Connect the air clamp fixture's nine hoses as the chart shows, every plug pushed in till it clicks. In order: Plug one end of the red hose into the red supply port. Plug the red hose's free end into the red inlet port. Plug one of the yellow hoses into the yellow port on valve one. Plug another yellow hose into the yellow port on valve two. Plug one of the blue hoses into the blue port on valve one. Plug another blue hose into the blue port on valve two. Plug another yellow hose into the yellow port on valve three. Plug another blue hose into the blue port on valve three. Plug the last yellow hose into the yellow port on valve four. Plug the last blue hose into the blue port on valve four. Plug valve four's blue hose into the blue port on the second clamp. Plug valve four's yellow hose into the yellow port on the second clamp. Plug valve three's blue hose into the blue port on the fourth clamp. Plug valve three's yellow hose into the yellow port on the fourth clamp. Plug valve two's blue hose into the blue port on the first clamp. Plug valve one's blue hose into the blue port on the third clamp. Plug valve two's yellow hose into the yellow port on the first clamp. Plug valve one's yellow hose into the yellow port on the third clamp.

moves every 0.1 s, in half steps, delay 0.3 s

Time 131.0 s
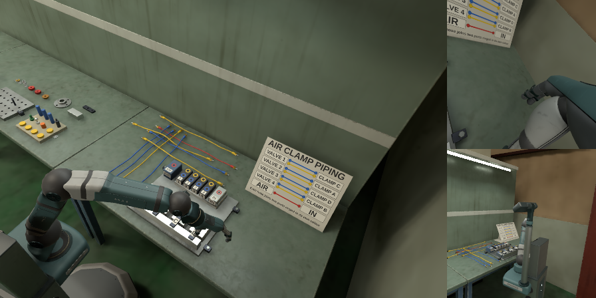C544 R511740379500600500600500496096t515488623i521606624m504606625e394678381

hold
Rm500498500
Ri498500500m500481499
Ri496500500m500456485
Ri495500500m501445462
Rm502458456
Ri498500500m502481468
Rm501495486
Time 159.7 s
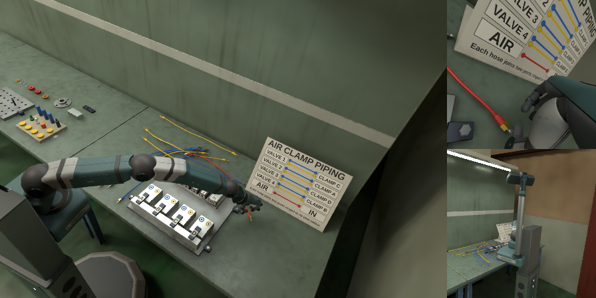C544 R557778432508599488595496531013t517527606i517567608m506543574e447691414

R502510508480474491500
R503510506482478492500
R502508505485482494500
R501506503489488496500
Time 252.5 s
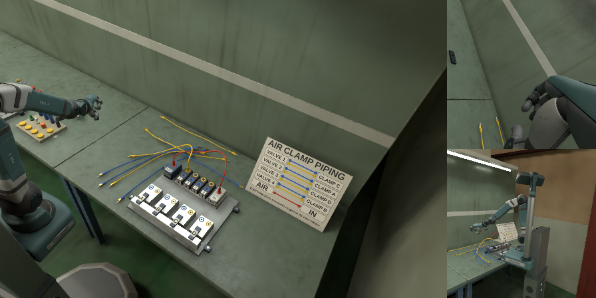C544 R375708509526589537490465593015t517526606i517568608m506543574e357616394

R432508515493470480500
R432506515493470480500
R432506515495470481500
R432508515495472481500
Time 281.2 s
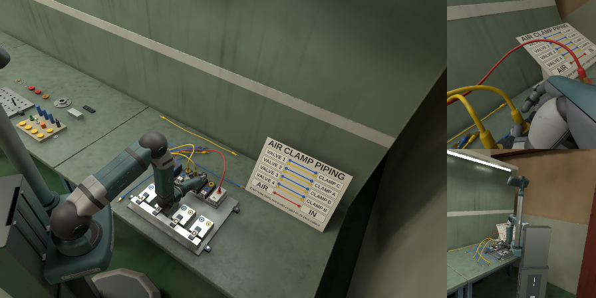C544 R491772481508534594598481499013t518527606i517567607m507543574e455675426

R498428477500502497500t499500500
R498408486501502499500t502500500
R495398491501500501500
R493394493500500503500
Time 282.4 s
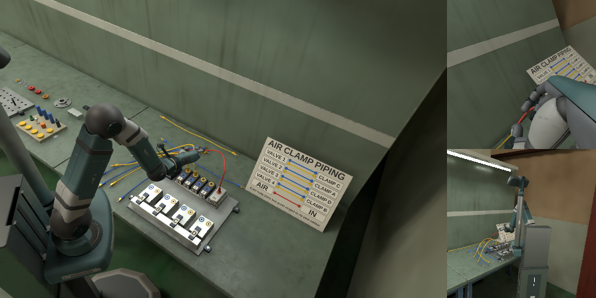C544 R486723475506538592599489499013t517527606i517567607m507543574e431628399

R442442497481496532500
R442466497479496530500
R443484498479496530500
R442494499478498532500
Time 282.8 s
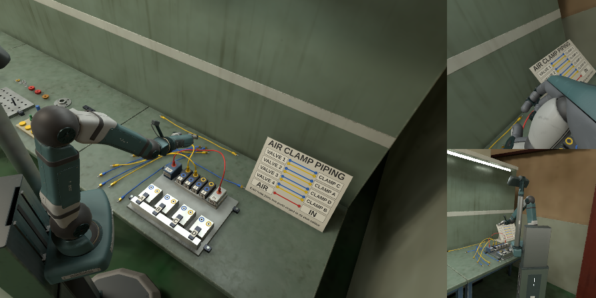C544 R475701474495547588600509501013t517527606i517567607m507543574e411617378

R439498499476498530500
R439500499475498529500
R439498499474498527500
R438500501472498526500
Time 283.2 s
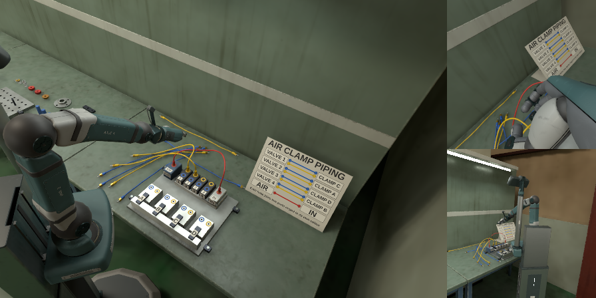C544 R462698473481558580595532499013t517527606i517567607m507543574e402616367

R438502501472498526500
R438506501471498524500
R436514502468498524500
R435524503467498523500t500498500i500502500
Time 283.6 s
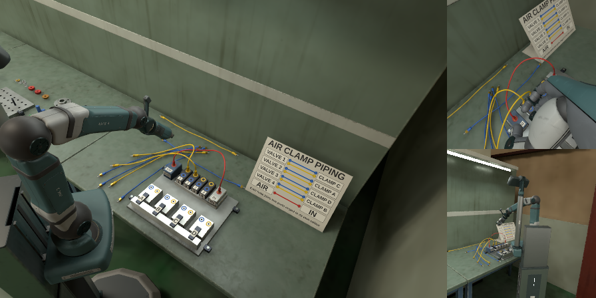C544 R449698472468567567586550492013t517527606i517567607m507543574e401616364

R435532503467498520500
R435540501467500517500
R435548501465500516500
R433556502464498514500
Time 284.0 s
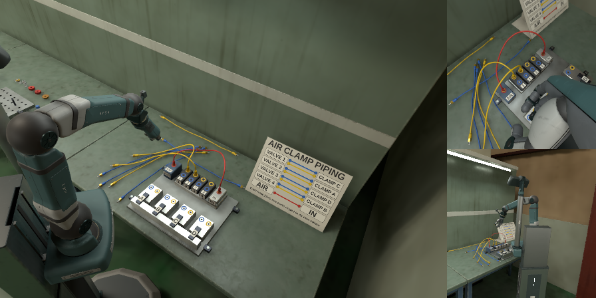C544 R435702471456574551577560479014t517527606i517568608m507543574e403616369

R433562502463498510500
R436564502464498509500
R438566501464498506500
R438566501463498504500
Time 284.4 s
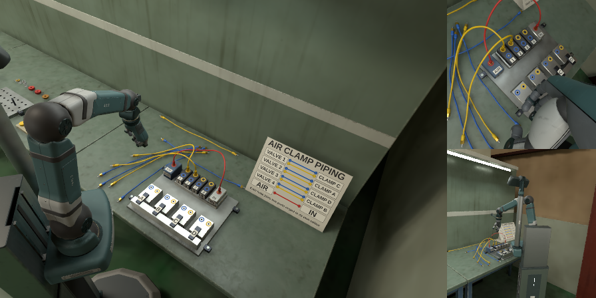C544 R423711470448579533571561465015t517526606i517569608m507543574e406617381

R439564499463496502500
R439564499463496499500
R442564499463496496500
R442564499463496493500
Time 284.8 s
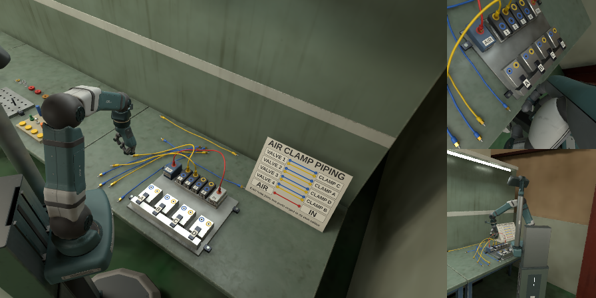C544 R406727469444583507569550448015t517526606i517569608m507543574e405622399

R442564499465496492500
R442564499466494490500
R442572499466494488500
R445582500469494488500
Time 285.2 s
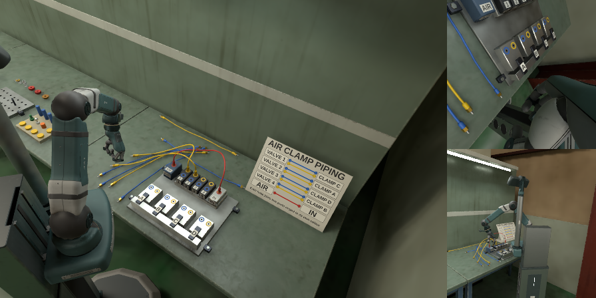C544 R392741468448583482572531438015t517526606i517569608m507543574e400633418

R453592500475494488500
R466598499481496491500
R480596499489498494500
R492590500494500497500
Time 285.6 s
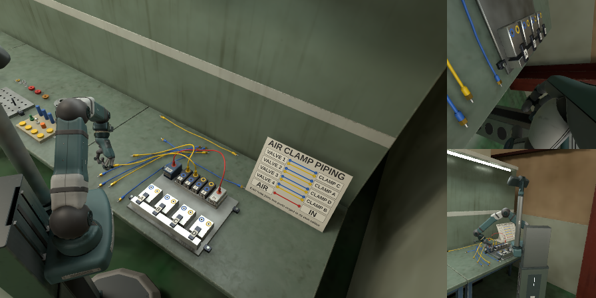C544 R379758467457580459577509437015t517526606i517569608m507543574e390652434

R500570500
R501548499
R501524499
hold
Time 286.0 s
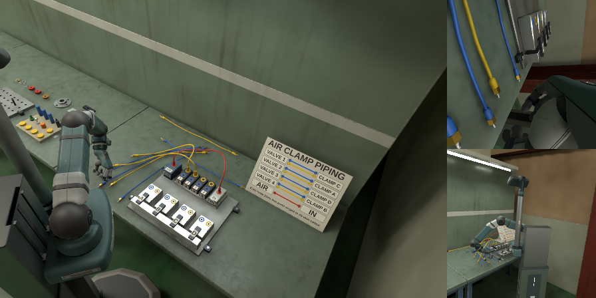C544 R375778466462578451578499438015t517526606i517569608m507543574e384672444

hold
hold
hold
hold
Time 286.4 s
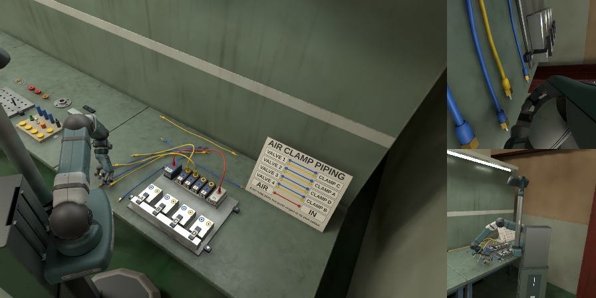C544 R375783467462579451578500438015t517526606i517569608m507543574e384677445

R500500503
hold
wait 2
R499520501
R500540503
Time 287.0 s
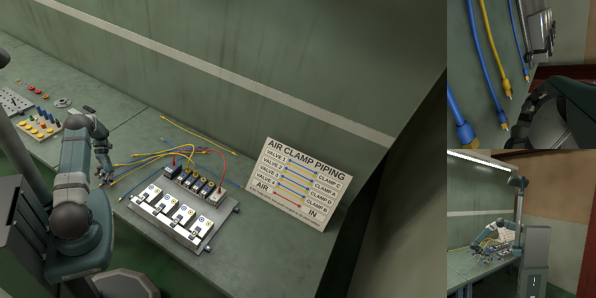C544 R375783467461579452578500438015t517526606i517569608m507543574e384677445

R500540503
R500530500
R500518497
R500506500503500500500
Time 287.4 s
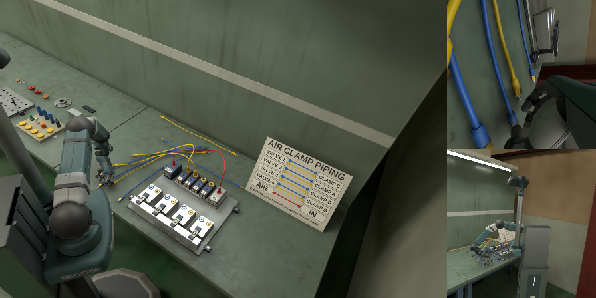C544 R375788467461578451578500438015t517526606i517569608m507543574e384681446

hold
Ri500500501
hold
Rt500505501i500496501
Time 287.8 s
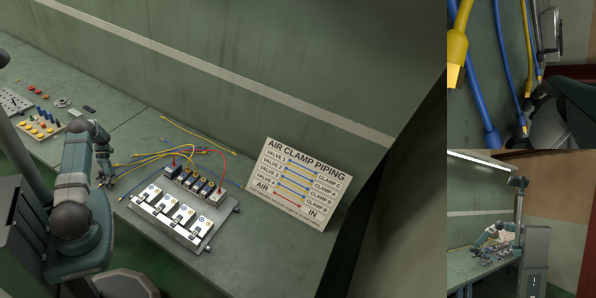C544 R375791467461579452578500437015t517526606i517569607m507543574e384684447

Rt501505500
Ri501495500
Ri501495500
hold
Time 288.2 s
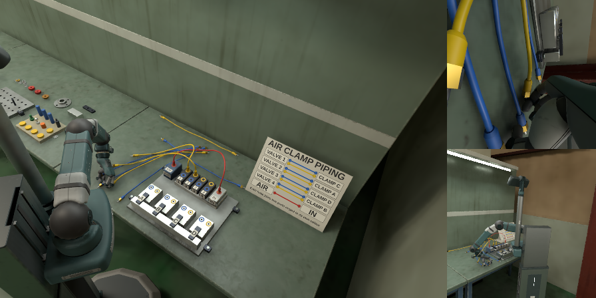C544 R375791467462579452578500437013t517528606i517568608m507543574e384683447

Rt500498500i501495500
Rt500496500
Ri501495500
hold
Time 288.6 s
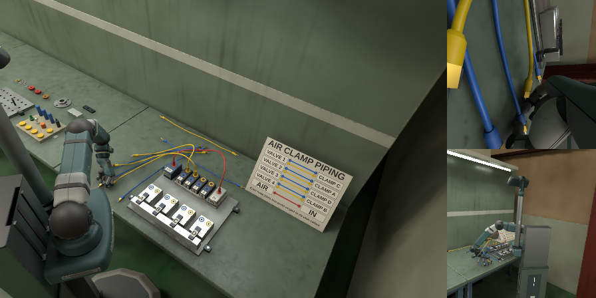C544 R375791467462579452578500437008t518531606i518564607m507543574e384683447

Ri501496501
Ri500496501
Ri500496501
Ri500496500
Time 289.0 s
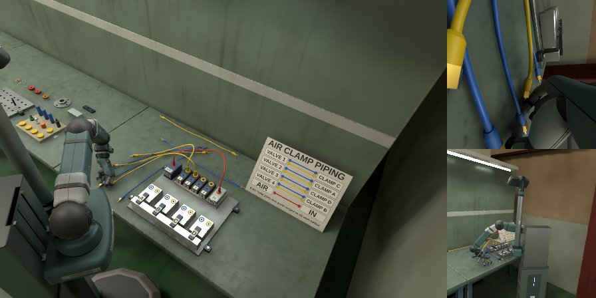C544 R375791467462579452578500437009t517527606i518560607m507543574e384683447

Ri501496500
Ri501496500
Ri501496501
Ri500499501
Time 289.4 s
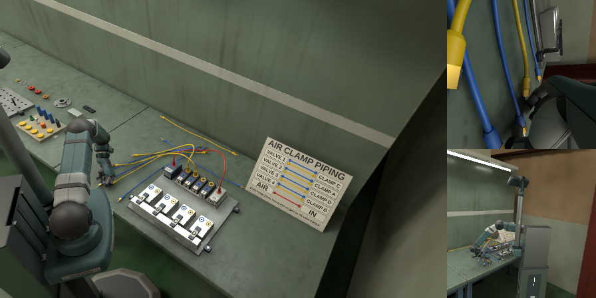C544 R375791467462579452578500437008t518527606i519556607m507543574e384683447

Rt500503500i500499500
Rt500506499i500497498m500500497
Rt501508498i501495497
Rm500500497
